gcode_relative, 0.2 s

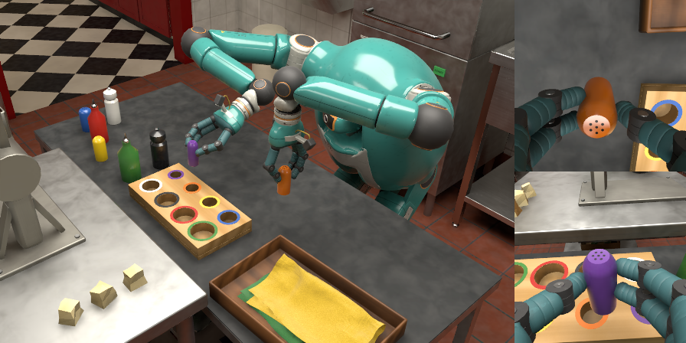R 580 -102 144, 92 -1 -38, -1 -100 0, 21, tips 0 -19 145, 12 20 147, -12 19 146. L 495 138 156, 1 -1 -100, 100 -2 1, 24, tips 0 20 145, 12 -20 146, -12 -22 146. Base. Camera 1222 908 902, -53 -63 -57, -77 64 0

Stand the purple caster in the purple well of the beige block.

T1 G91 G1 X0.3 Y-0.1 Z-0.3 A0.0 B0.0 C0.0 S6.2
T2 G91 G1 X0.0 Y0.0 Z0.0 A0.0 B0.0 C0.0 S9.1
M100 (base) 0.2 -23.7 -0.1
